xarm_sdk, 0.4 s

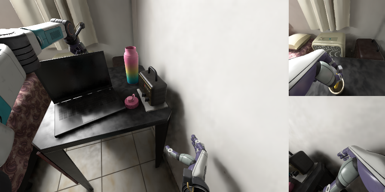R 417 20 759, 59 71 -38, 77 -64 0, 93, tips 15 -10 122, 21 103 119, 4 105 123, -13 105 119, -28 102 98. L 642 716 894, 42 -24 -87, -26 -96 14, 0, tips 16 -35 122, 16 -61 122, 7 -32 70, -8 -28 63, -17 -31 55. Camera 160 40 1171, 68 36 -64, 47 -88 0
right.set_servo_cartesian([416.6, 19.8, 759.0, -179.4, -67.9, 49.6])
right.set_gripper_position(850)
right.move_thumb(14.9, -9.8, 122.0)
right.move_index(21.3, 103.4, 119.0)
right.move_middle(4.0, 105.1, 122.9)
right.move_ring(-12.5, 105.4, 119.5)
right.move_little(-28.4, 101.5, 98.4)
left.set_servo_cartesian([641.7, 715.8, 893.7, 170.8, -27.9, -10.8])
left.set_gripper_position(0)
left.move_thumb(15.8, -34.8, 122.0)
left.move_index(15.9, -61.3, 122.1)
left.move_middle(6.7, -32.5, 69.5)
left.move_ring(-7.5, -28.2, 63.1)
left.move_little(-16.7, -30.8, 55.4)

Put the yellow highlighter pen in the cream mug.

right.set_servo_cartesian([416.8, 19.9, 758.8, -179.4, -67.8, 49.6])
right.move_thumb(14.8, -9.7, 122.0)
right.move_index(21.3, 103.4, 119.1)
left.set_servo_cartesian([643.8, 717.3, 844.7, 170.8, -27.9, -10.8])
left.set_gripper_position(5)
left.move_thumb(16.8, -51.8, 115.0)
left.move_index(17.9, -46.3, 118.0)
left.move_middle(6.7, -32.6, 69.6)
left.move_ring(-7.7, -28.3, 62.1)
left.move_little(-16.4, -30.8, 55.6)
